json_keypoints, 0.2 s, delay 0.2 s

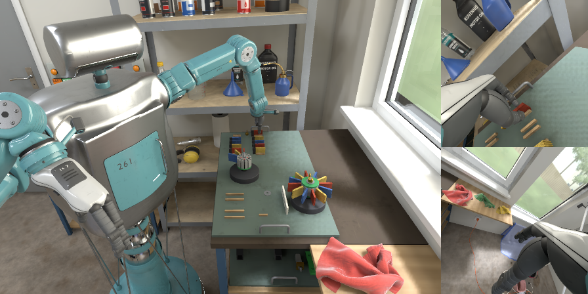R 390 -266 1178, 0 0 -100, 100 0 0, 96, tips 15 -12 123, 21 106 124, 4 106 125. L 151 725 849, 0 0 -100, 54 -84 0, 6, tips 15 -32 124, 15 -61 126, 6 -44 74. Base. Camera 770 -412 1541, -52 68 -52, 81 58 -6
{"right": {"points": [390.2, -266.3, 1298.4, 332.2, -266.3, 1178.4, 448.2, -266.2, 1178.3], "thumb": [15.0, -12.0, 123.1], "index": [21.2, 105.6, 124.3], "middle": [4.0, 106.3, 125.3]}, "left": {"points": [151.1, 725.0, 968.6, 158.2, 714.1, 848.6, 144.4, 735.5, 848.6], "thumb": [15.1, -32.2, 124.1], "index": [15.3, -61.4, 125.8], "middle": [6.4, -44.0, 74.2]}, "base": [0.0, 0.0, 0.000]}

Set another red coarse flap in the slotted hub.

{"right": {"points": [390.2, -266.4, 1298.3, 332.1, -266.4, 1178.4, 448.1, -266.3, 1178.3]}, "left": {"points": [151.0, 724.9, 966.6, 156.8, 716.3, 846.6, 145.8, 733.3, 846.6], "thumb": [15.2, -38.9, 124.1], "index": [17.0, -51.1, 124.9], "middle": [6.4, -44.0, 74.3]}, "base": [0.1, 0.1, 0.000]}
